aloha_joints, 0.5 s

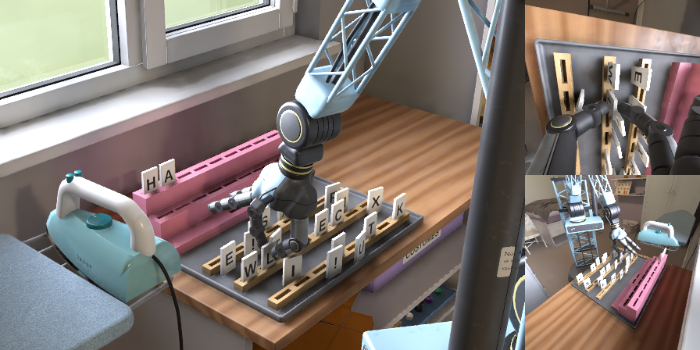R joints -16 26 10 125 -3 14 -10, 590 266 71, 21 17 -96, 76 59 27, 14, tips 0 -19 176, 30 127 155, 0 19 178, -30 127 155. Torso joints 425. Camera -621 545 823, 88 -19 -44, -20 -98 2
[-0.287, 0.453, 0.174, 2.177, -0.053, 0.251, -0.179, 0.09, 0.000, -0.019, 0.176, 0.030, 0.127, 0.155, 0.000, 0.019, 0.178, -0.030, 0.127, 0.155, 0.425]

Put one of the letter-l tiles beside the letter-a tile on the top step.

[-0.287, 0.453, 0.174, 2.177, -0.053, 0.251, -0.179, 0.00, 0.000, -0.001, 0.171, 0.030, 0.127, 0.154, 0.000, 0.004, 0.175, -0.030, 0.127, 0.154, 0.425]
